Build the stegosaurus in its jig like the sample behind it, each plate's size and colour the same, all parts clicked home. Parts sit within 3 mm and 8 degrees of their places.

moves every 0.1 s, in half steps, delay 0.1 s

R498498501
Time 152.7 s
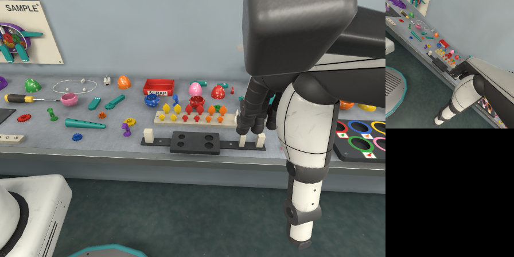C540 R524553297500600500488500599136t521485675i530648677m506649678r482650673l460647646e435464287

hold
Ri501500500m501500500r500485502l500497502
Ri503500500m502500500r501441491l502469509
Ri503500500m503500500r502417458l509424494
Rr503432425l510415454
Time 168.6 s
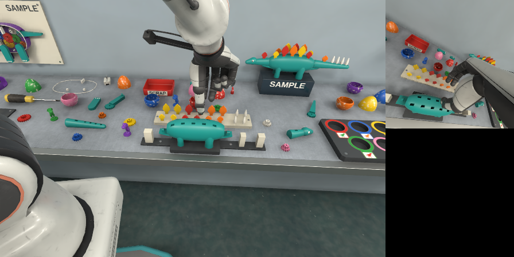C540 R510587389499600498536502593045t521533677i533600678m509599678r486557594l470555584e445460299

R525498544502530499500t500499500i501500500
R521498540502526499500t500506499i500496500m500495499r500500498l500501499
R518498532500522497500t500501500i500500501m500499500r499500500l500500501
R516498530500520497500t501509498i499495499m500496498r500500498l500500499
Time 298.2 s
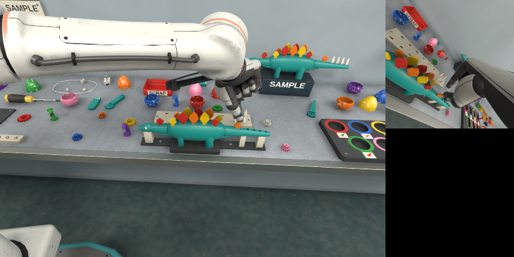C540 R533591382539592504511491599006t521547676i522586678m509563599r486560587l469557579e413529309

R506546595498500484500r500497505l500500502
R506566579500500490500m500500503r500497505l500500502
R504570548502500493500l501500502
R500560520r500500502l501500502
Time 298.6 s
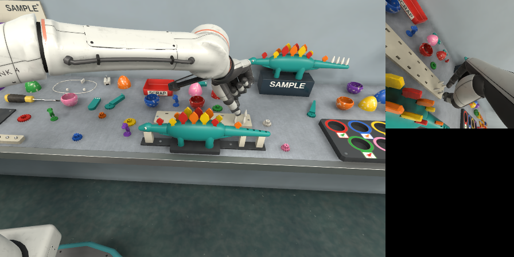C540 R535603399545589502511492599005t521547676i522586678m509562605r486556593l469556581e416532316

R498534501l501500502
R499512498l500500502
Rl500499502
hold
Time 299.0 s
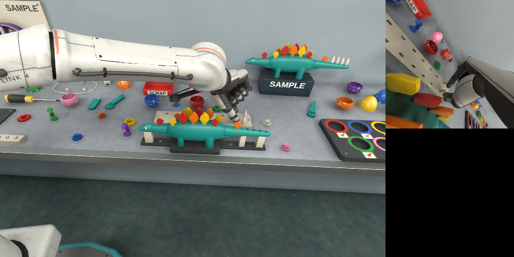C540 R535608399546589503510491599005t521547676i522586678m509562605r486557594l469556584e416532316

R499500498
R499510498
R499520498
R497522500
R497518500
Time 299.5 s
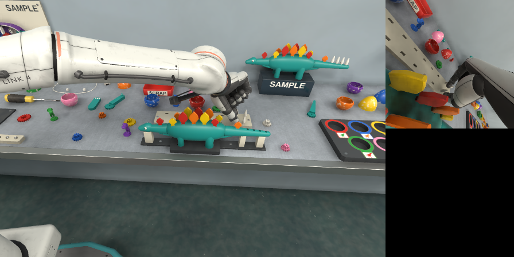C540 R535611399546589503510491599005t521547676i522586678m509562605r486557594l469555585e417532316

hold
R499502498
hold
Rt500504500i500494500
